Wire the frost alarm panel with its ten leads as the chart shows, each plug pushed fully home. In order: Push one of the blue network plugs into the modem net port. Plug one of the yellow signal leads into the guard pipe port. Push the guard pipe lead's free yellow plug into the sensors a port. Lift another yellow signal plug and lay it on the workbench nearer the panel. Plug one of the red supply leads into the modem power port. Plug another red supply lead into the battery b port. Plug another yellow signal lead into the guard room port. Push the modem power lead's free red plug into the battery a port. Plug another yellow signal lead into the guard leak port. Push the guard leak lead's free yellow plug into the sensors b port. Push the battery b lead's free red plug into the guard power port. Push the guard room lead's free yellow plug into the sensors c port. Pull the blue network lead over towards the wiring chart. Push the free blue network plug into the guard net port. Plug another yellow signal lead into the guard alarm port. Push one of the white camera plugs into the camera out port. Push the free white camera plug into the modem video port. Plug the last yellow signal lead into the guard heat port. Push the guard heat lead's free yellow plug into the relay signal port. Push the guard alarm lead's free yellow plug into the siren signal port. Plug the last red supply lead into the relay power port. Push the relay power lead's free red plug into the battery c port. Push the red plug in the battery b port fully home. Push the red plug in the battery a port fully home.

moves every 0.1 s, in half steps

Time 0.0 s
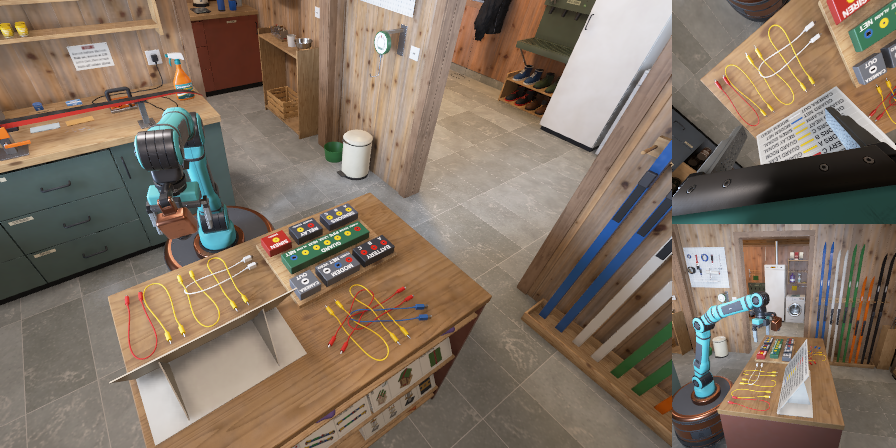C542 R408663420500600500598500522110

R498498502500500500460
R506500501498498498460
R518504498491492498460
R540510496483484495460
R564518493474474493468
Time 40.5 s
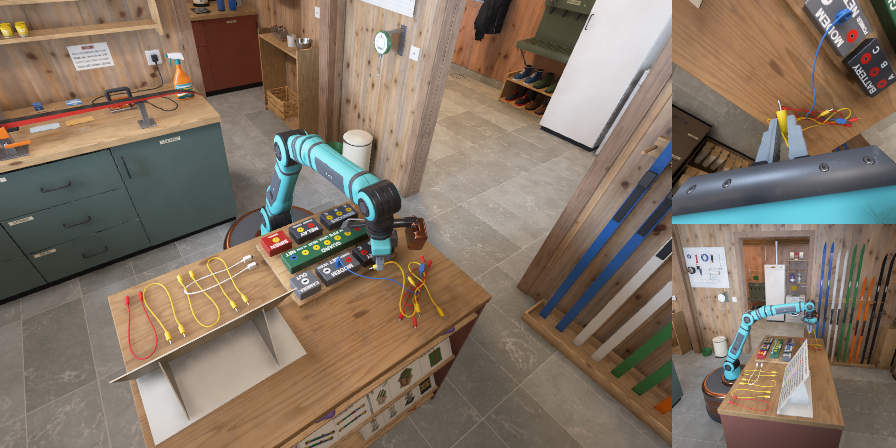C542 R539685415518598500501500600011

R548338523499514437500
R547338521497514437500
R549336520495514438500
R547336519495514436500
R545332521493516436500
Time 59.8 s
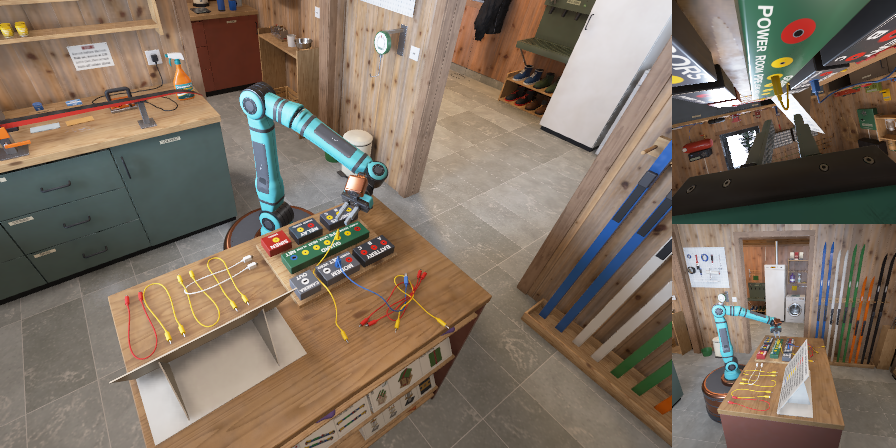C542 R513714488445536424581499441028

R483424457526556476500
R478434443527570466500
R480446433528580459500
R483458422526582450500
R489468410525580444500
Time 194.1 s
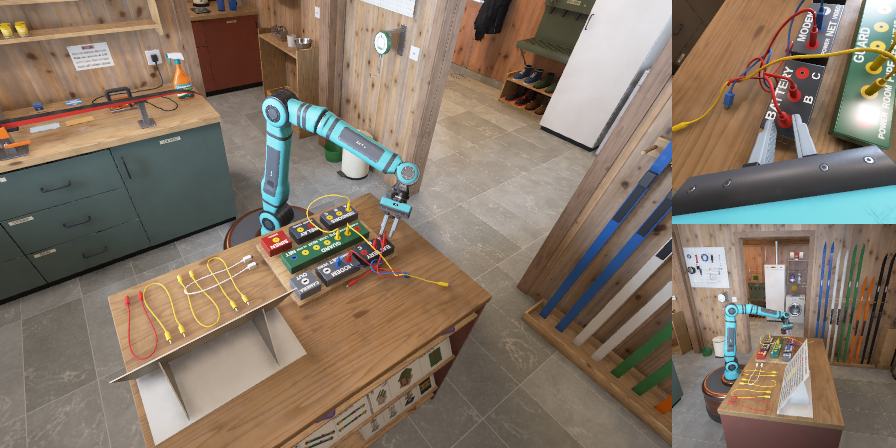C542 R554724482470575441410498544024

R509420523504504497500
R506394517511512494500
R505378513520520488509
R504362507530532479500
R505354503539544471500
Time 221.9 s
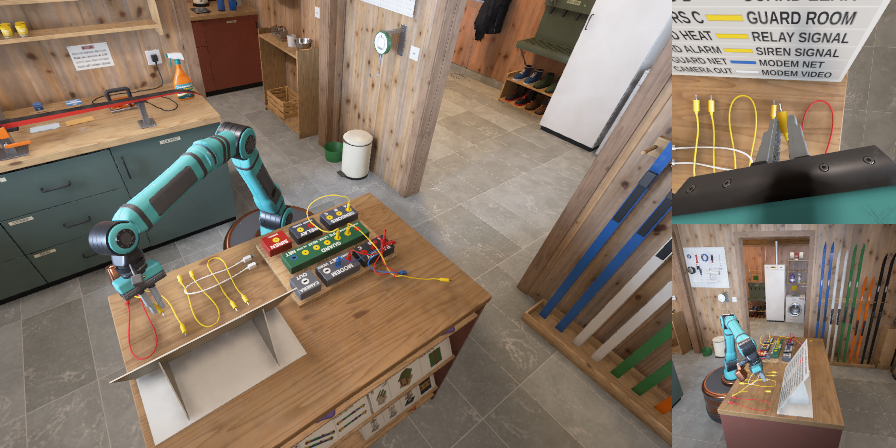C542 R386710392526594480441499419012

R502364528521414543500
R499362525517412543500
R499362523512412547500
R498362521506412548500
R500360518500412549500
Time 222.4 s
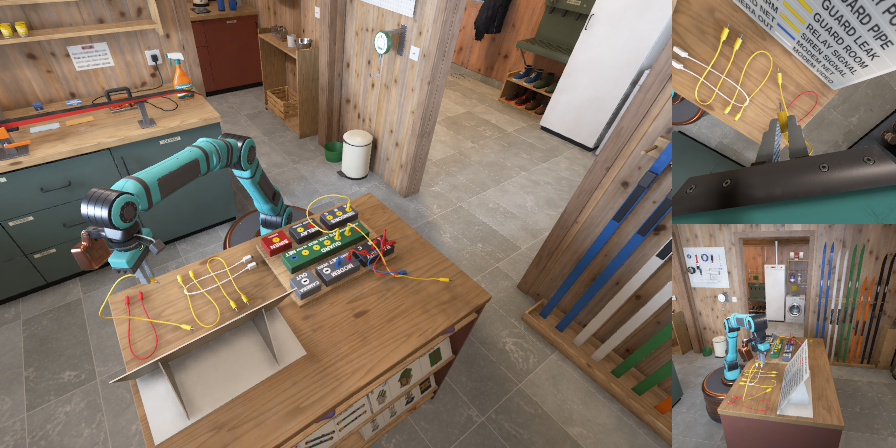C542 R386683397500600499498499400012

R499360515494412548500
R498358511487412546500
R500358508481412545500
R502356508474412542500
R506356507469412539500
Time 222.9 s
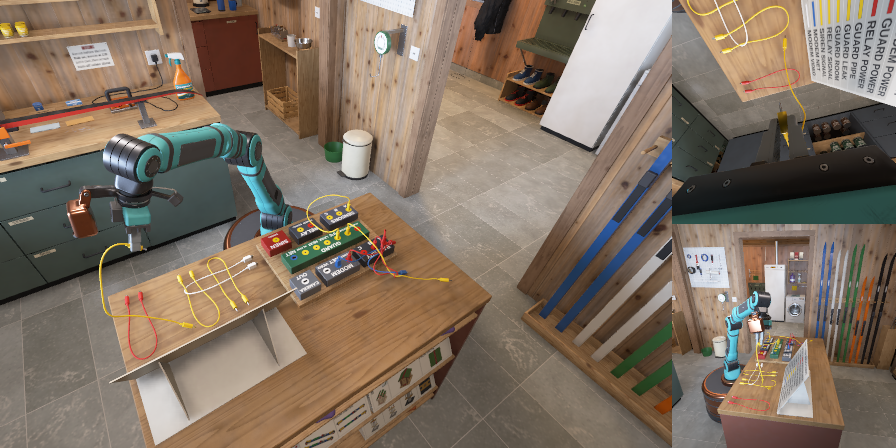C542 R385655398474595482557500418012

R509356506464412534500
R524364507463416528500
R542376514462420522500
R566396523464430516500
R591414534468438511500
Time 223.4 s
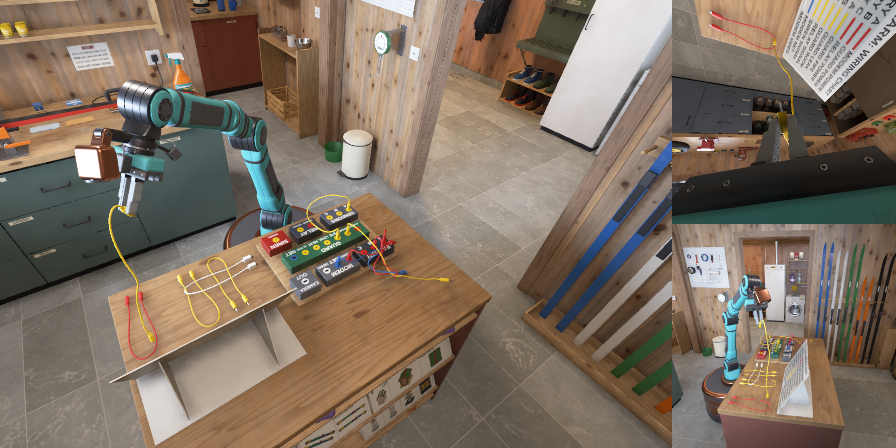C542 R391629400478581445593500463012

R617436543473446508500
R637454551477452505500
R649464556480458502500
R656468559482460500500
R656470561481460498500
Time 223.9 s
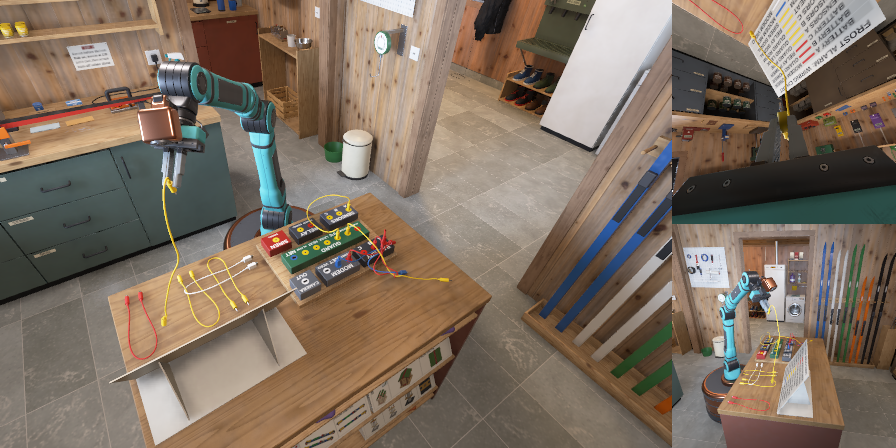C542 R414620408494571430600501493012

R656472561483460495500
R656472561483460495500
R658472561483460495500
R657474555482460494500
R655476547480460494500
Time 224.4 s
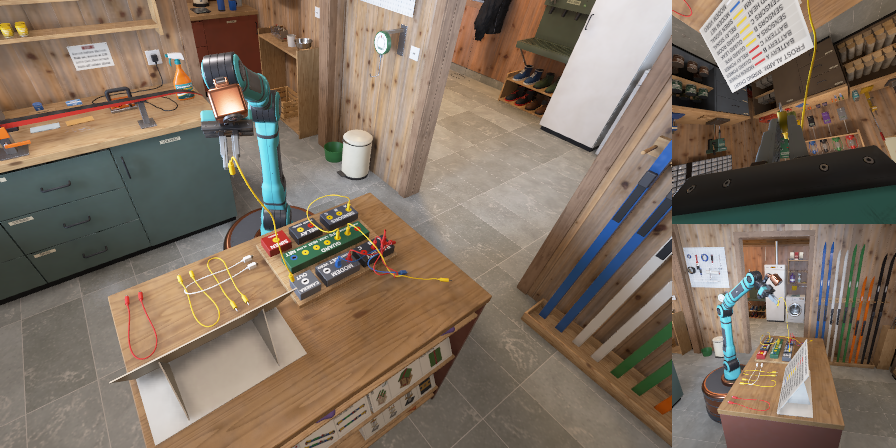C542 R445615420515562423598501520012

R653484527480462492500
R649494501478464490500
R645506471475466487500
R642514448474468485500
R639520430472470481500
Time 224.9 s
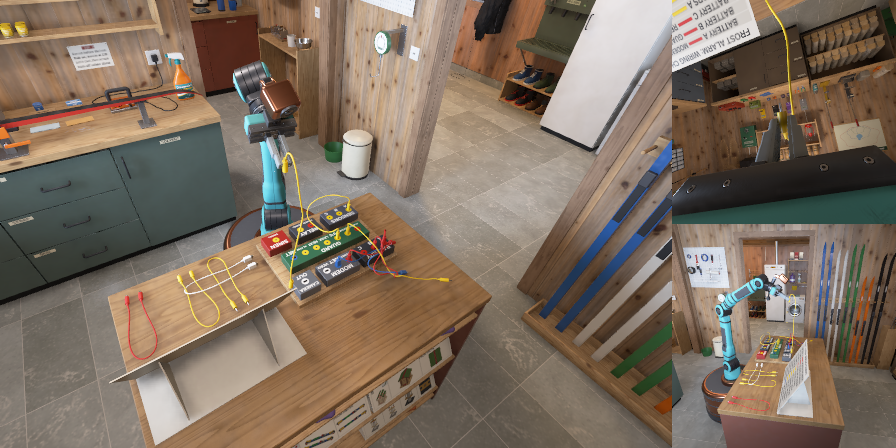C542 R478613421540547421589501545012

R636522420472472481500
R636526416471472480500
R632524417473472479500
R619522426475474481500
R601520436480478482500
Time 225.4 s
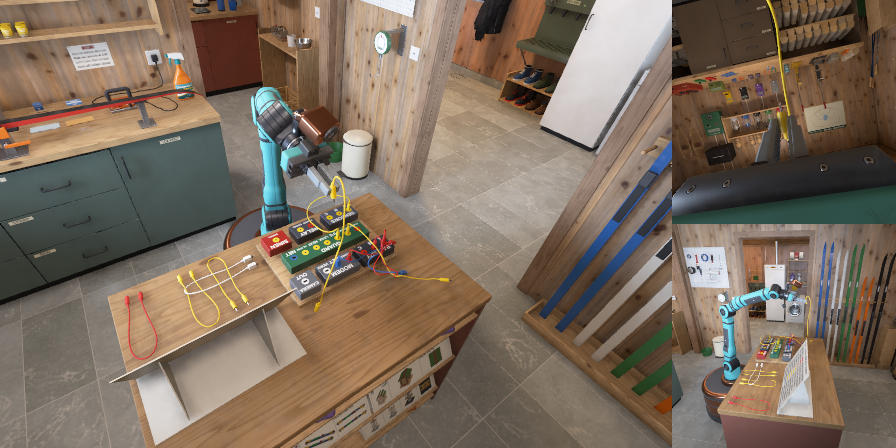C542 R505618404559526424579501562012

R576514453485484485500
R553510468490490490500
R529504484492494493500
hold
hold
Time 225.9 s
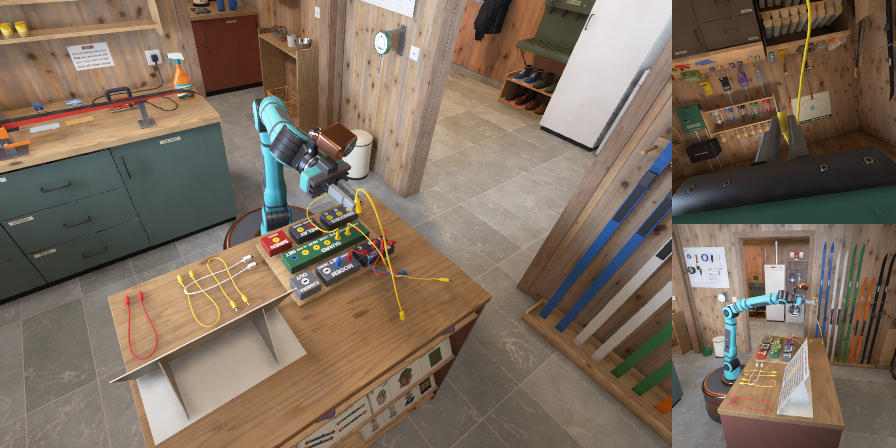C542 R516620397567516427574501567012

hold
hold
hold
hold
R496498503
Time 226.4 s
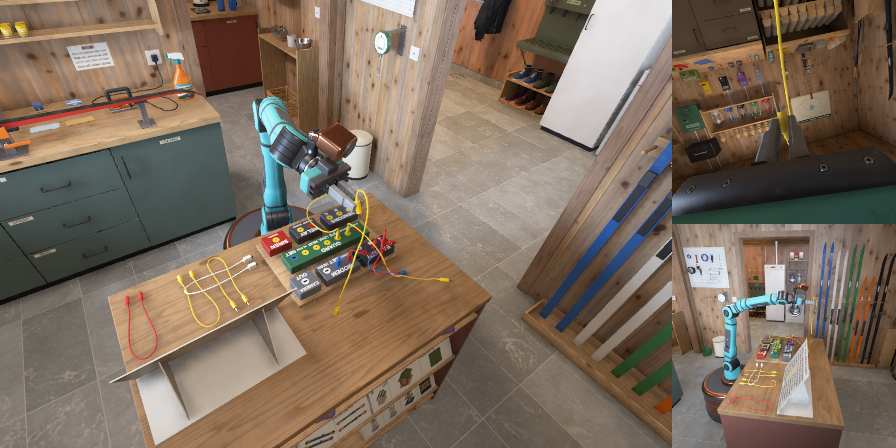C542 R516620397567515427574500568012

hold
hold
hold
hold
hold
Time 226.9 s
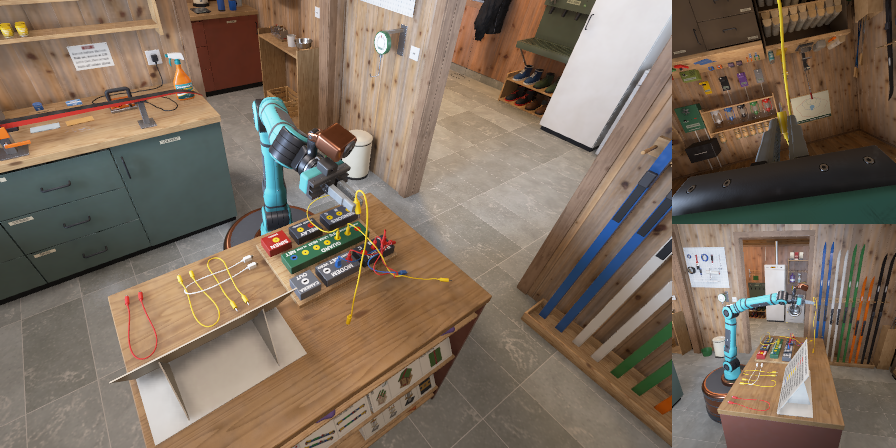C542 R515621397567516427574500568012

hold
hold
hold
R498506502
R497518505
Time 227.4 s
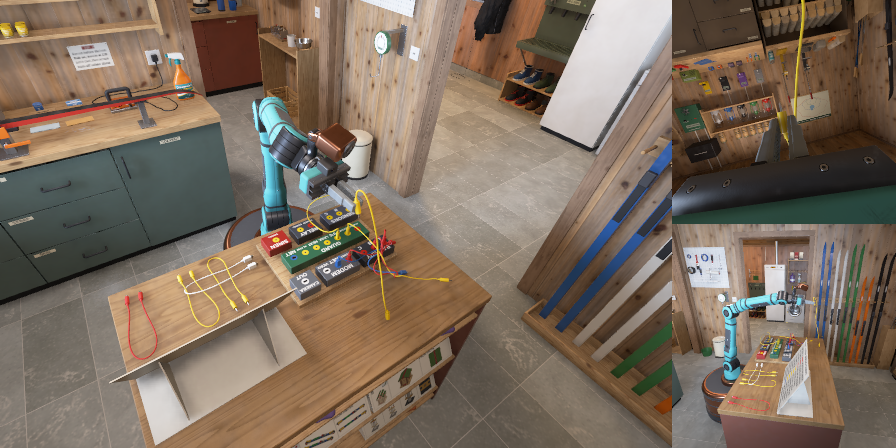C542 R515621397567516427574500568012

R498540509
R497560513
R497586517
R496604519
R496620521
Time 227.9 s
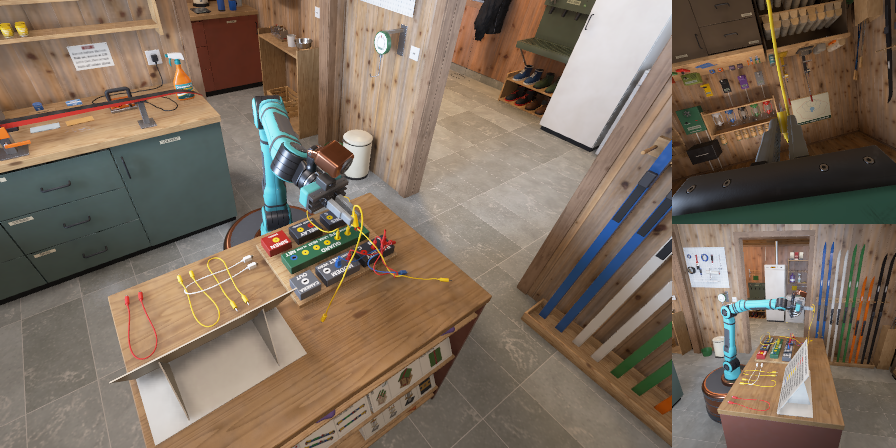C542 R515634399567515427574500568012

R496628521
R495628526
R494624532
R491612547500500500500
R490594568
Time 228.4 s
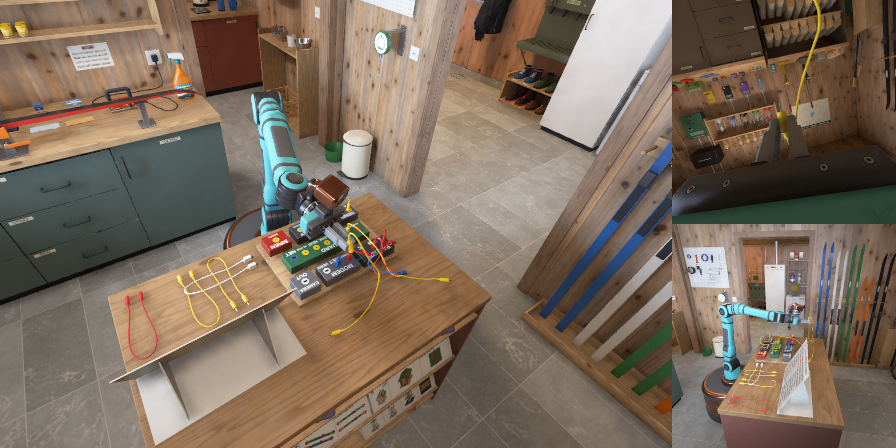C542 R514660404567515427574500568012

R485574593
R482558616502500502500
R478548639507500505500
R476542656512500510500
R473542665517500513500
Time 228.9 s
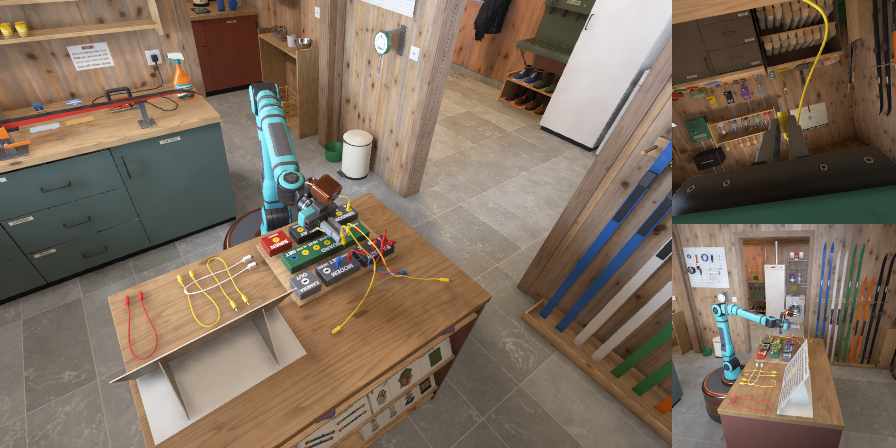C542 R511672424566516427574500567012

R472546667520498516500
R472550665521498520500
R471556662521498520500
R473566651521500520500
R475578634523500520500
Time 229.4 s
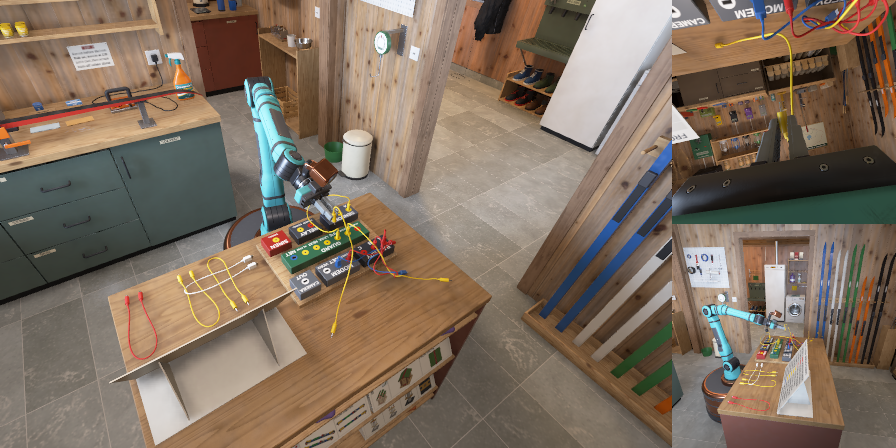C542 R505684461564535431573500568012

R478596609520502518500
R483610583520502516500
R487622554515502513500
R492622532512502510500
R495610515508502509500
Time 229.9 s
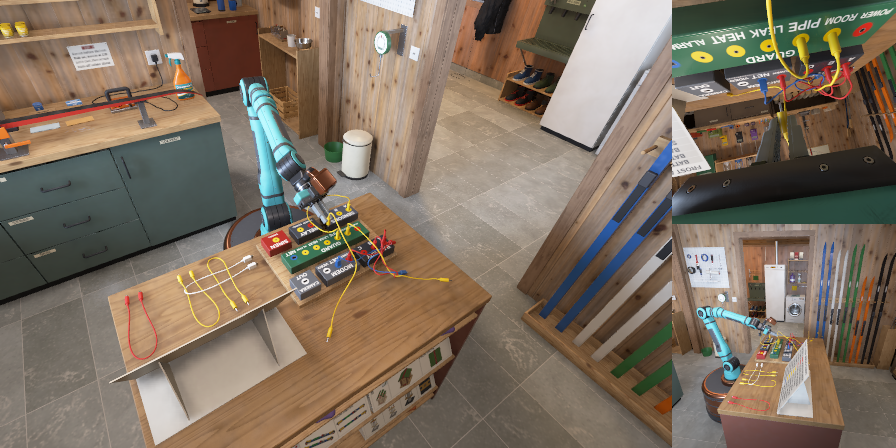C542 R502703477559548435574500567012

R498588509505502505500
R499558504
R498536502
R498518502
R498510502
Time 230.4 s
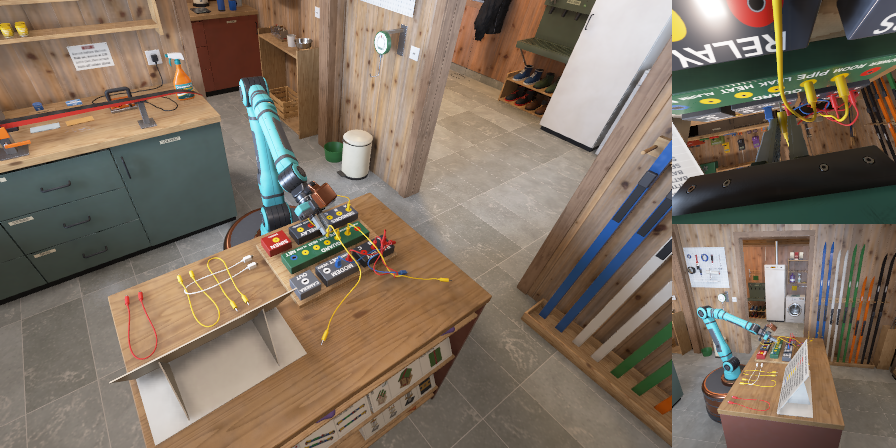C542 R501719478557552436575500566012

hold
hold
hold
hold
hold
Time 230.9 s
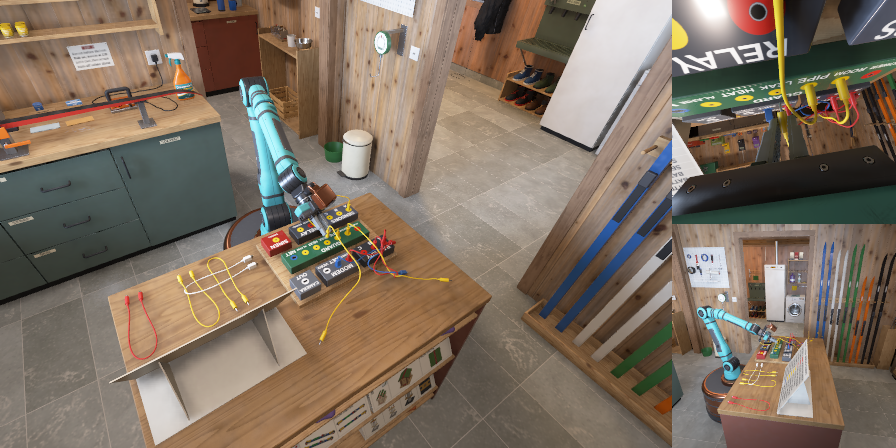C542 R501720478556552436575500566012

hold
hold
hold
hold
hold
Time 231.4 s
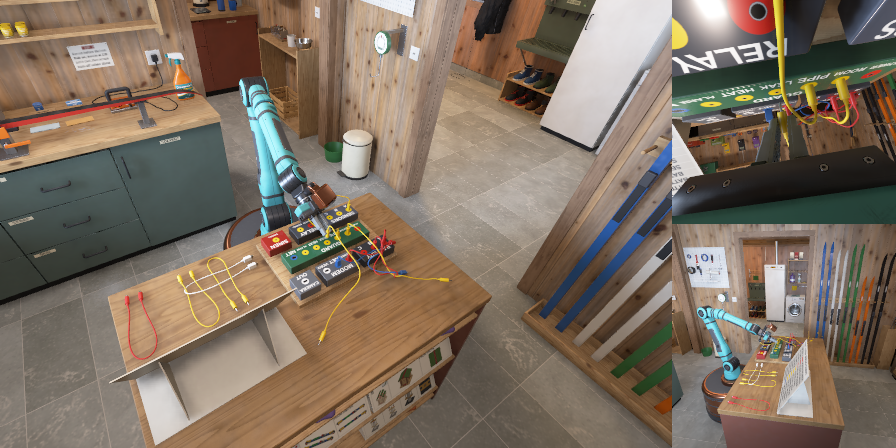C542 R501719478556552436575500566012

hold
hold
hold
hold
hold
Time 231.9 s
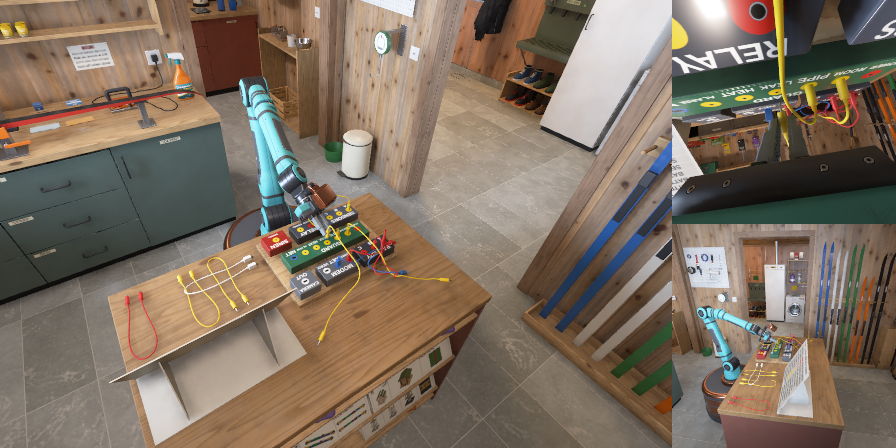C542 R501719478556552436575500566012

hold
hold
hold
hold
hold
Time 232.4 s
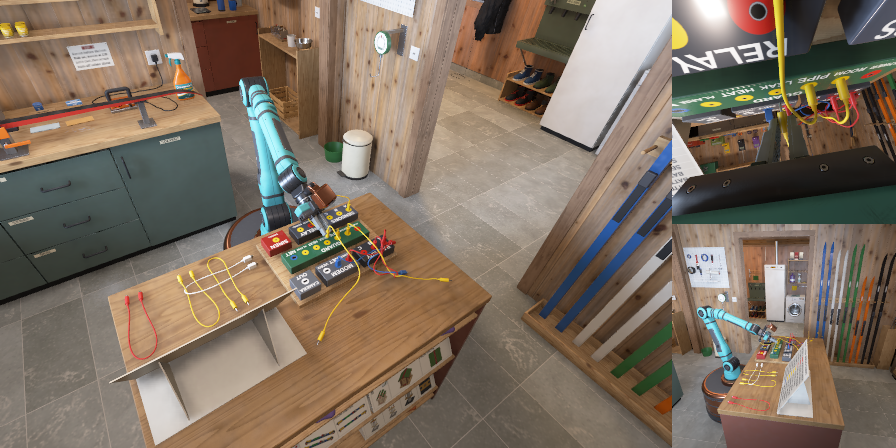C542 R501719478556552436575500566012

hold
hold
hold
hold
hold
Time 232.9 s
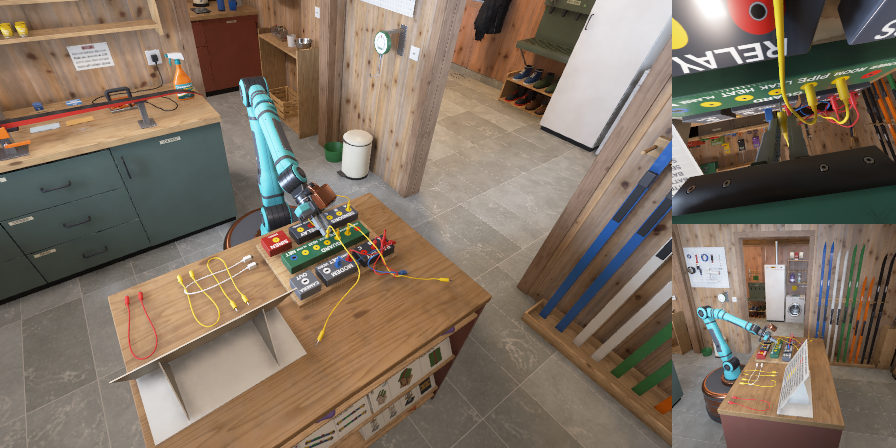C542 R501719478556552436575500566012

R500500500
R502504498497500496500
R501506496
R500510498497500496500
R500510500
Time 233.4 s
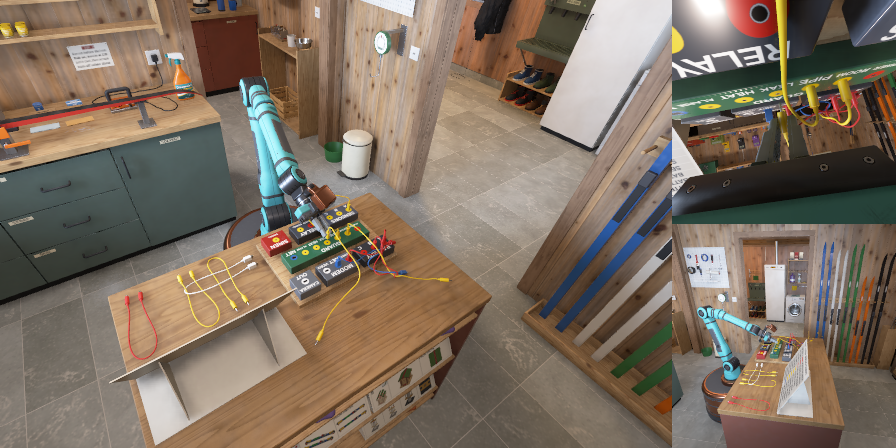C542 R501720477557551435575500566012

R498512502
R500512502
R498514502
R498514502
R498512502
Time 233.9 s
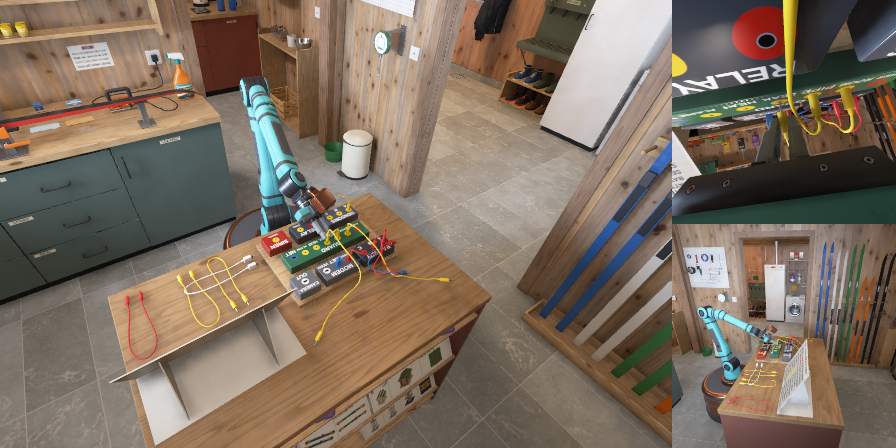C542 R501724477557550435575500566012

R498512502
R500514502
R498516502500500500500
R500518502
R500518500
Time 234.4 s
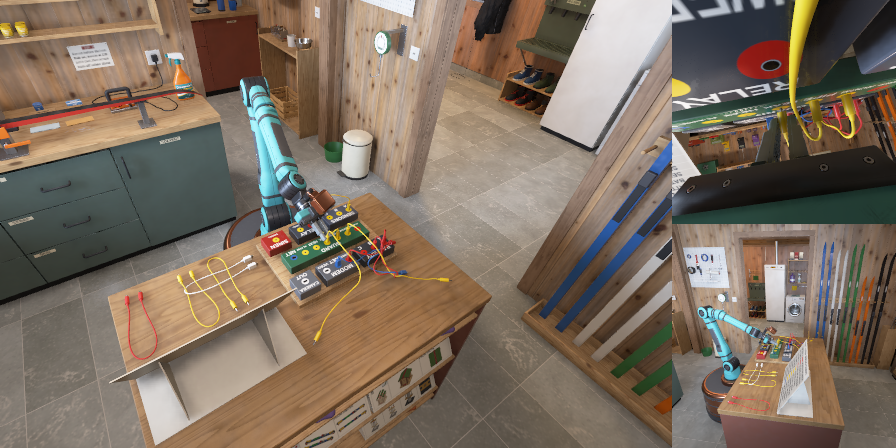C542 R501726478558549435575500566012

R500520500
R500522500
R500514500
R500510500
hold
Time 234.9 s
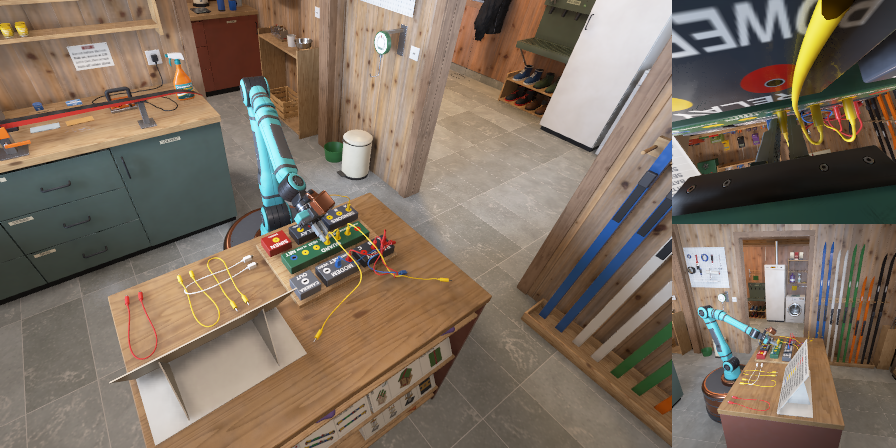C542 R501727478558548434575500566012

hold
hold
hold
hold
hold
hold
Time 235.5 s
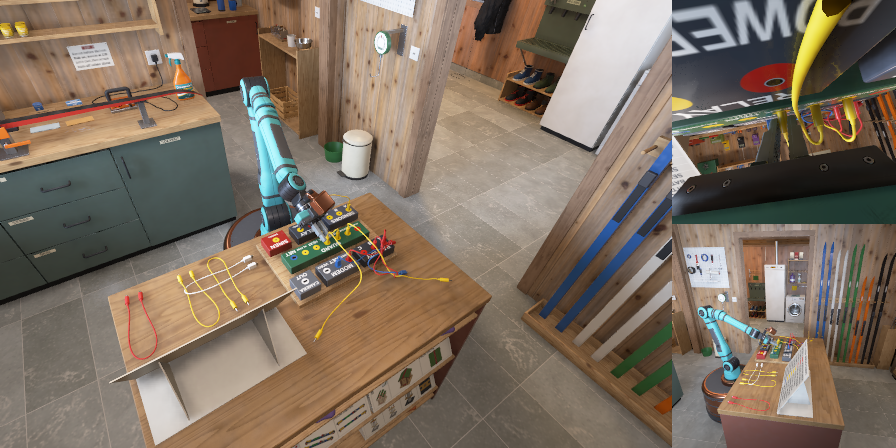C542 R501727478558548435575500566012

hold
R500506500
R500504500502500502512
hold
hold
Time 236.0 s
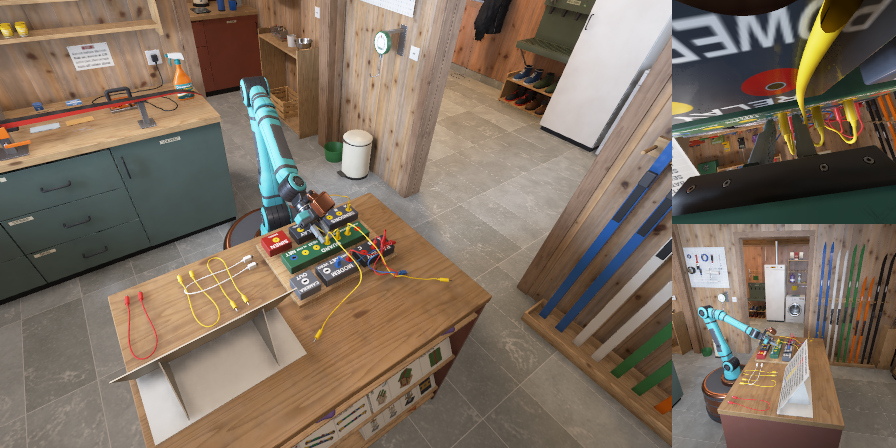C542 R501728478558549435575499566024

hold
hold
R498494502
R499492504498500498500
R497490507
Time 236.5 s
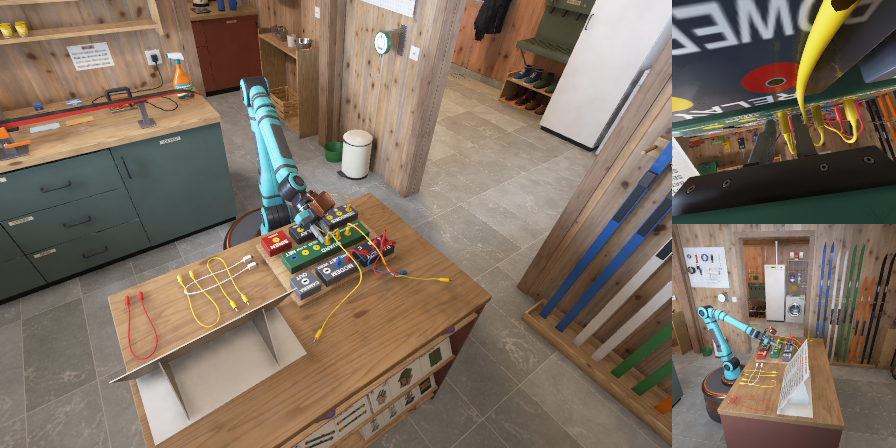C542 R501727478558549435575499566024

R494488509
R489478515
R484466520
R482446522500498500500
R483428518502494502500
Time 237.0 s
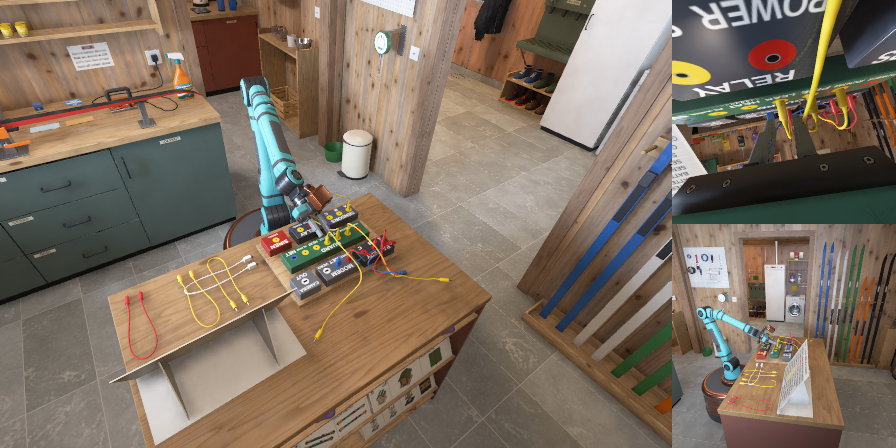C542 R499721481559548435575499567024

R489416506506484507500
R498410490511472512506
R508414470514456519500
R514420452519442525500
R519432435521428532500
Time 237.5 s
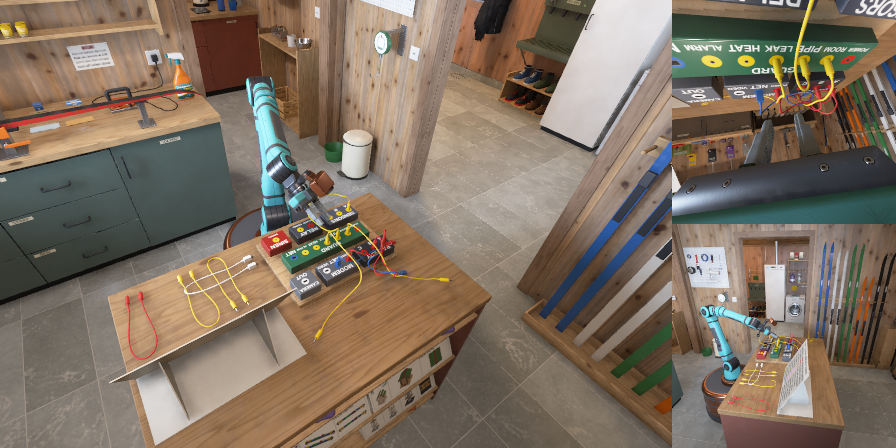C542 R499704477566560456555501584030

R516444423521420541500
R511458408518416547500
R503470397514416554500
R496482382508420560500
R489490369503424565500
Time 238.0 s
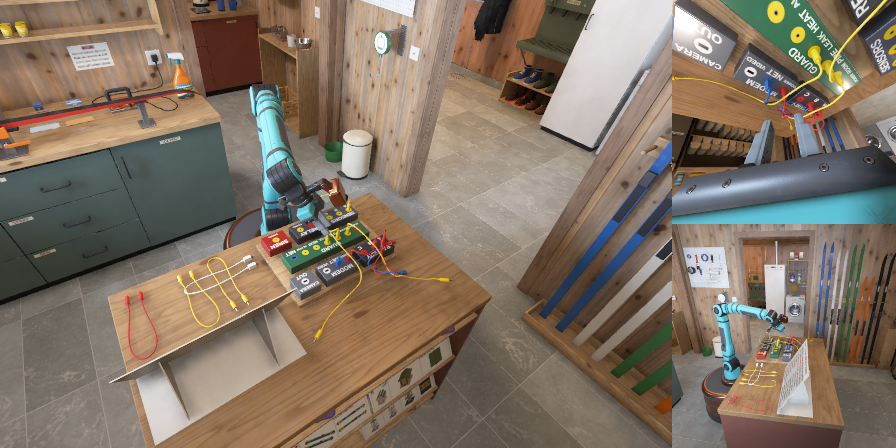C542 R501697457552585498501502600030

R482500355496426568500
R477508341489426572500
R477520335478426570500
R481532332471424567500
R486546335466422560500
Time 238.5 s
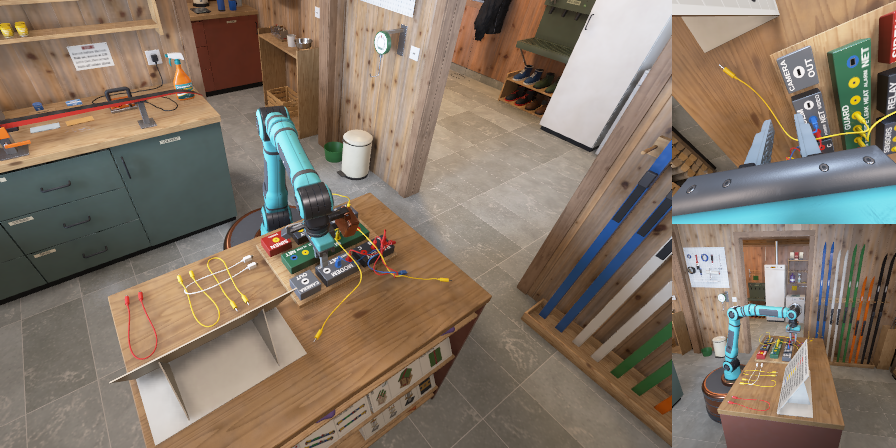C542 R496700424505600502450501587030

R490560338462420553500
R496574354462424543500
R502584373464432534500
R504590401470446525500
R505594425477458517500
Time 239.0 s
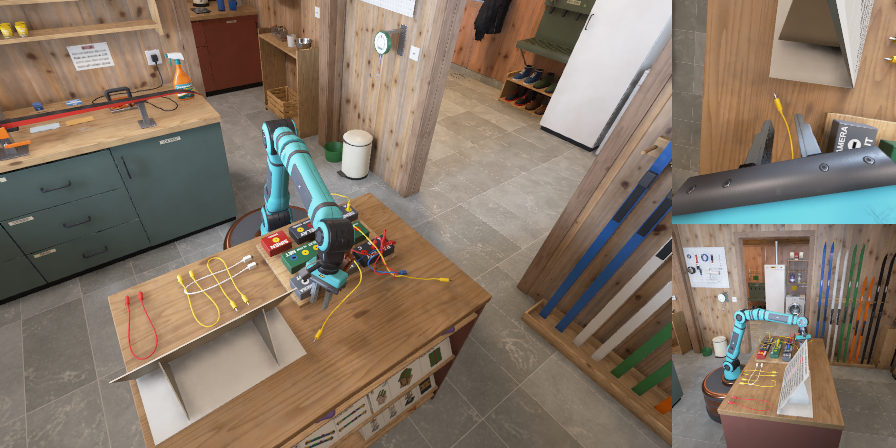C542 R496716397484596475416500554030

R502588453484474510500
R503576477
R502558491494494501500
R502538500
R500522500
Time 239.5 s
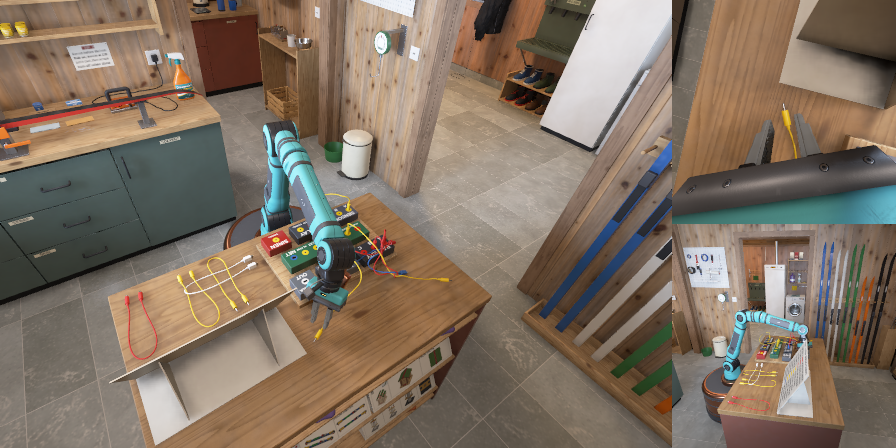C542 R496729393483593468412500547030

R498512502
hold
hold
hold
R500510502
R500524502500502500500
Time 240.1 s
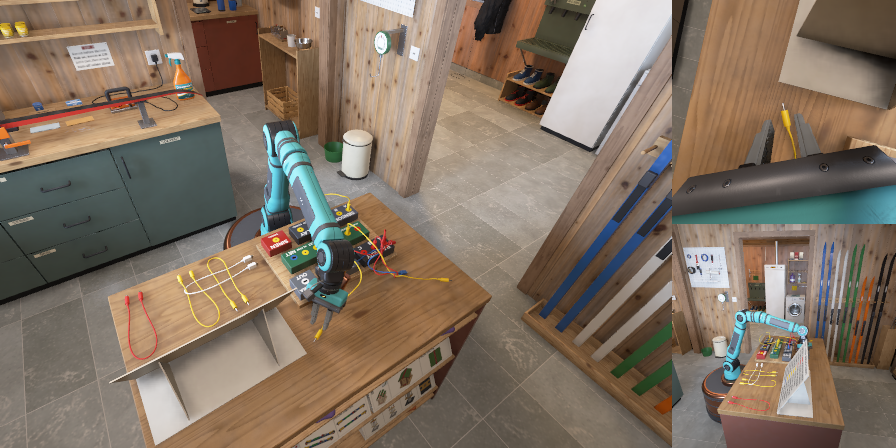C542 R496731393483593468412500547030

R501542504
R501554504500504500500
R501554504
R500546502
R498530502
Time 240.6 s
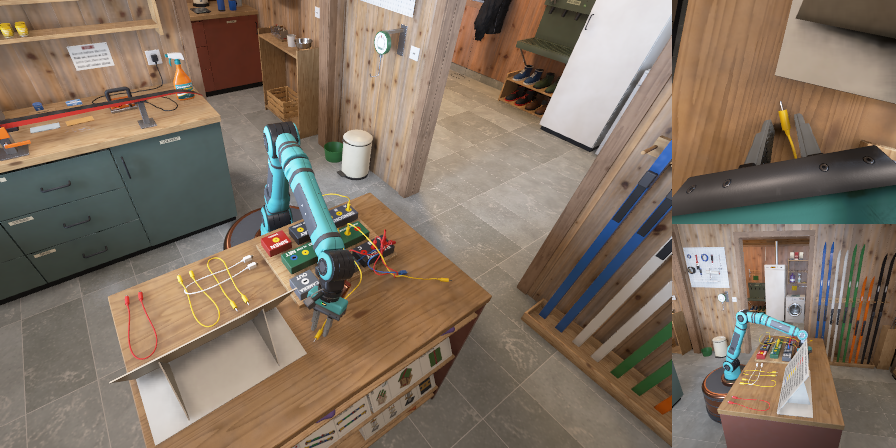C542 R496740393482593469412500548030

R498516502
hold
hold
hold
R498496502500500500470
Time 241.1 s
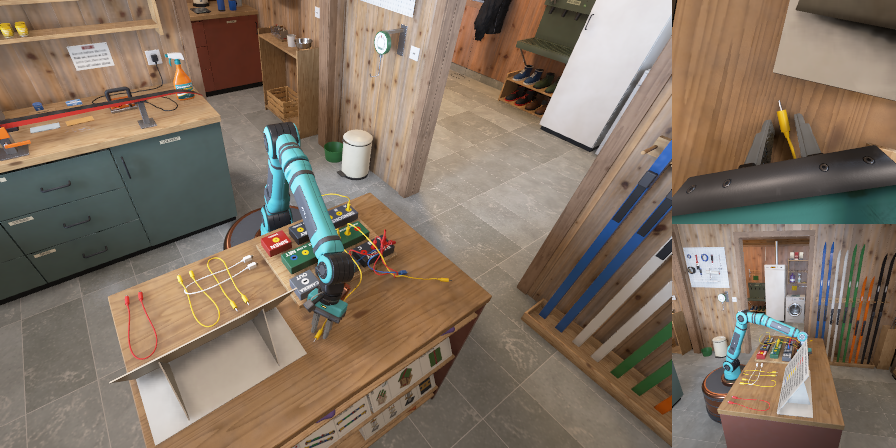C542 R496743393483593469413500549030

hold
hold
hold
R500492500
R500482500
R498466502
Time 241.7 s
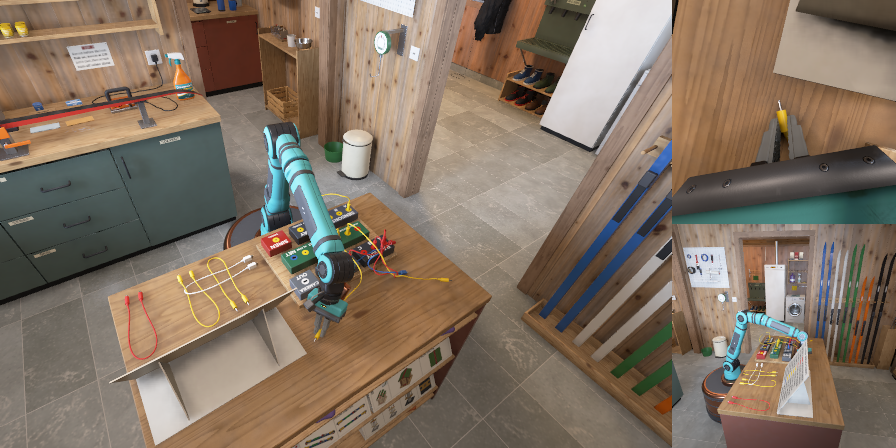C542 R496743393482593469413500549012

R498448502
R498440502
R498446502
R498462500
hold
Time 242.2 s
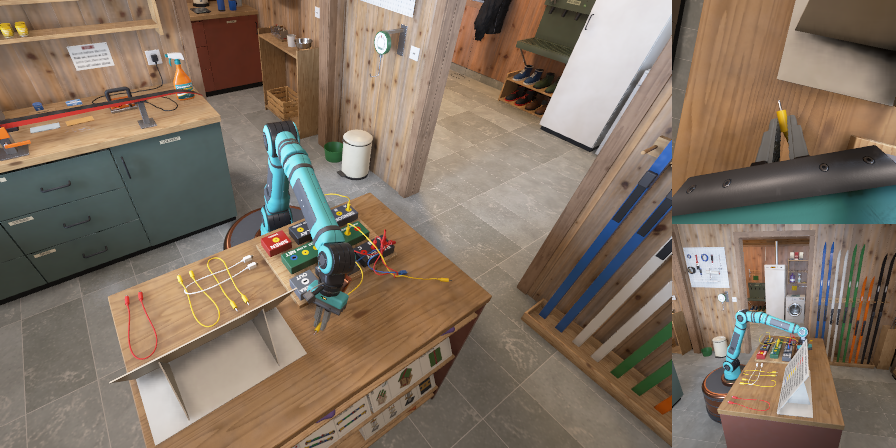C542 R496733393483593469413500549012

hold
hold
hold
R500490502
R500484502
R500470502
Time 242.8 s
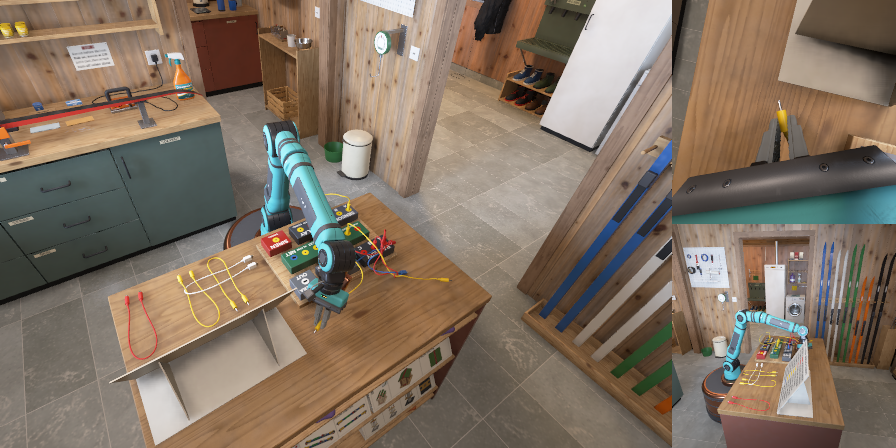C542 R496731393482593469413500548012

R498460502
R499444504
R500434508502500498500
R501426522505504497500
R505424542509506494500
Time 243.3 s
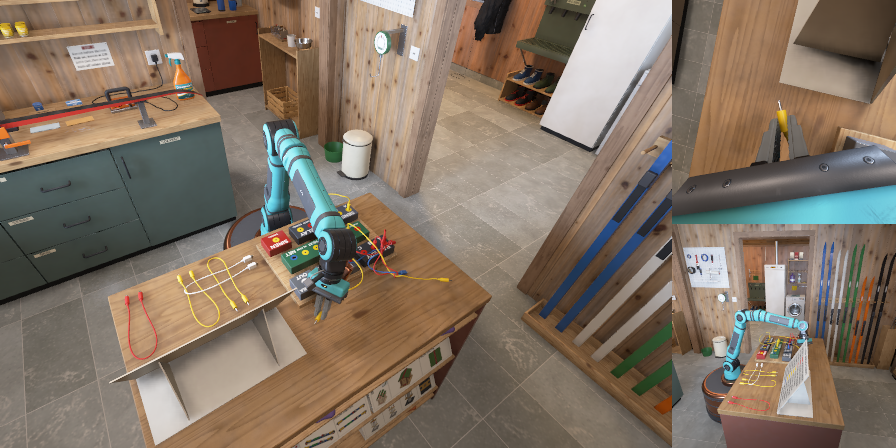C542 R497719395483594470413500549012

R509424570514510491500
R514424597520514488500
R518426625527518482500
R523430646532522479500
R524436663537524474500
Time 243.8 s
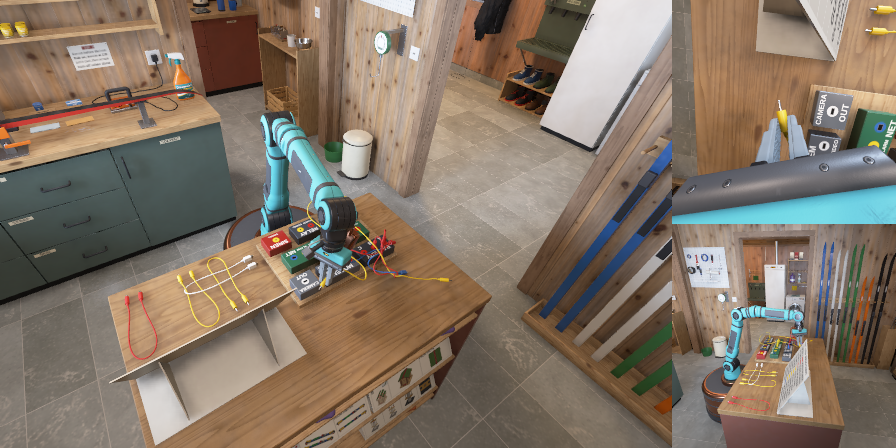C542 R500705417491599487419500559012

R524442671540524469500
R523452675543524462500
R521462677546524458500
R518470682549526453500
R518478682552526448500
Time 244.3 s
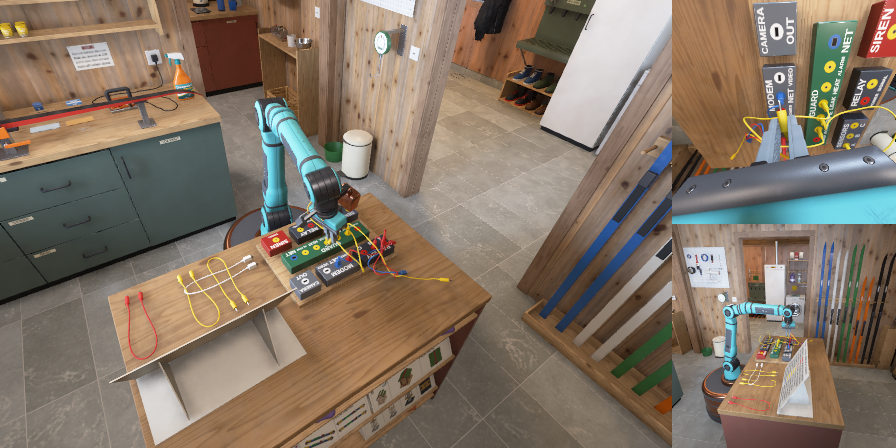C542 R505697452518597516431501572012

R518480684551526442500
R518482682551524440500
R518482680548526439500
R517486676544526438500
R517500668538530439500
